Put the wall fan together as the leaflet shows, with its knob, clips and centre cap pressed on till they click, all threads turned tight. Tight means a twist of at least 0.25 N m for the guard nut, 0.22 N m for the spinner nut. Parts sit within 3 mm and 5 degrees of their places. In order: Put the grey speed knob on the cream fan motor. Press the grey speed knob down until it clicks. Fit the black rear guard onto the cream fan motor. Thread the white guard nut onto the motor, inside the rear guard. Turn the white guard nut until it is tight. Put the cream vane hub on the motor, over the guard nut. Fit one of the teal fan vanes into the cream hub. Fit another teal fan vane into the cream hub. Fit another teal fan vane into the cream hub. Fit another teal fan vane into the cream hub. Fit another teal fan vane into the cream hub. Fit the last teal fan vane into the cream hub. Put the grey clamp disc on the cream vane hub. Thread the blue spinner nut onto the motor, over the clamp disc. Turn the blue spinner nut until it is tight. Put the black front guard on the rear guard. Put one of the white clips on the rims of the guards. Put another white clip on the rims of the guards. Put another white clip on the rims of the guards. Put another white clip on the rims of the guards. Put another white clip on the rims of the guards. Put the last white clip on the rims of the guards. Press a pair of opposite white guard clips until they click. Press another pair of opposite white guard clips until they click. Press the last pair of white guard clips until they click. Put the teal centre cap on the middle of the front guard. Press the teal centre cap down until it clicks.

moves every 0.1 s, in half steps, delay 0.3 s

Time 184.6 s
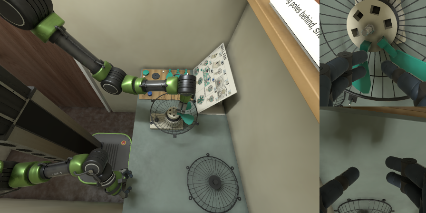C559 R462691260534594506482501598034t500474646i512525646m488525647e355640262 L533670353498598480526520595017t500518646i512484647m488484646e447628367

L538510592489408494500
L534518587488408496500
L527528584486410497500
L520534580483410498500
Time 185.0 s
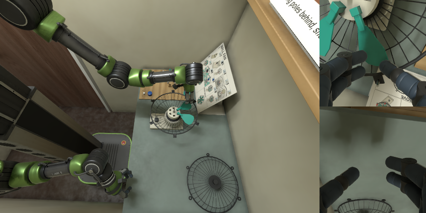C559 R462691261534594506482501598034t500474646i512525646m488525647e355640262 L541670368513597479477523594016t500517646i512484647m488484647e454624373

L513540574481410497500
L504544570480412499500
L497546566479412501500
L489542564477414501500
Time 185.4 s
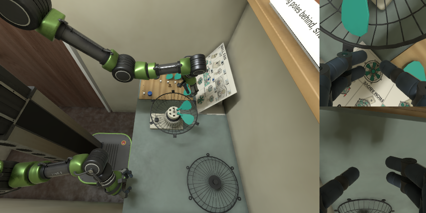C559 R462691261534594506482501598034t500474646i512525646m488525647e355640262 L546674382524595481435531570016t500517646i512484647m488484647e458620380

L486538562476414503500
L480534561475416505500
L478530561475416505500
L474524559475416505500
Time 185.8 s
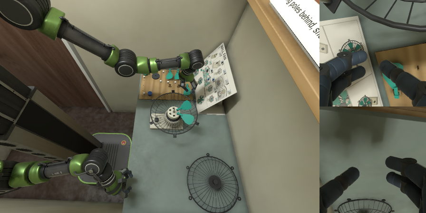C559 R462691261534594505482501598034t500474646i512525646m488525647e355640262 L546682392533593484411536527016t500517646i512484647m488484647e457620387

L472520558477414506500
L470516559478414504500
L470512559478414504500
L468512558479414505500
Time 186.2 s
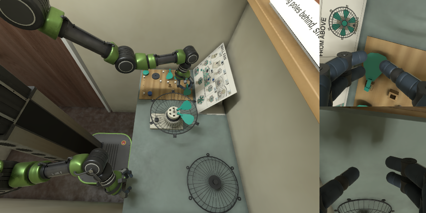C559 R462691261534594505482501598034t500474646i512525646m488525647e355640262 L543687402537592488408534479016t500517646i512484647m488484647e454622393

L469508560479414505500
L467508560480414503500
L466506561483412502500
L464506560483412502500
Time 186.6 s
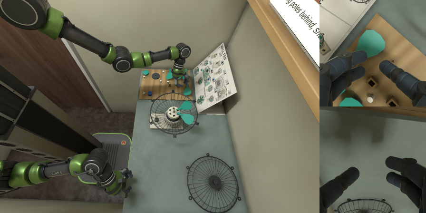C559 R462691261534594505482501598034t500474646i512525646m488525647e355640262 L539689412539592495429527435016t500517646i512484647m488484647e447626398

L463504562484412501500
L463504564486410502500
L462506566488410498500
L463508567490410497500
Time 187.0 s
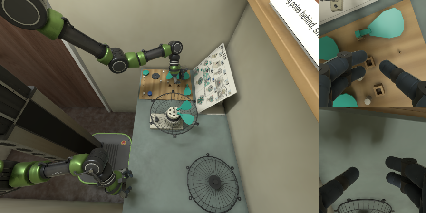C559 R462691261534594505482501598034t500474646i512525646m488525647e355640262 L534690422537593505468518407016t500517646i512484647m488484647e439631400

L462510568491410495500
L464510569494408495500
L466512570494408495500
L470512572497408494500
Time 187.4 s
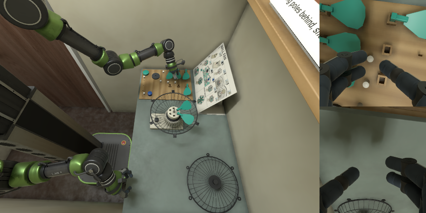C559 R462691261534594505482501598034t500474646i512525646m488525647e355640262 L528692433532593516516511402016t500517646i512484647m488484647e430636400

L475514570498408495500
L480514569500408496500
L487516565500408496500
L491516561501414498500
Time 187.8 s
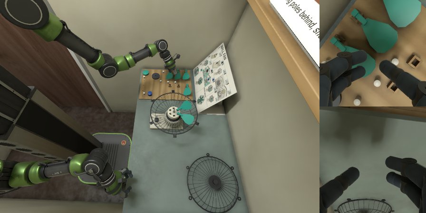C559 R462691261534594505482501598034t500474646i512525646m488525647e355641262 L523694445523594527563507422016t500517646i512484647m488484647e425639398

L495512549503426499500
L497508537503444499500
L500502522503466499500
hold
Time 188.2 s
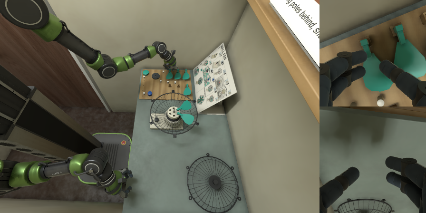C559 R462691261534594505482501598034t500474646i512525646m488525647e355641262 L520697456508594534592506462016t500517646i512484647m488484647e426638399

hold
L498498499
hold
Lt500501500i500498500m500499500
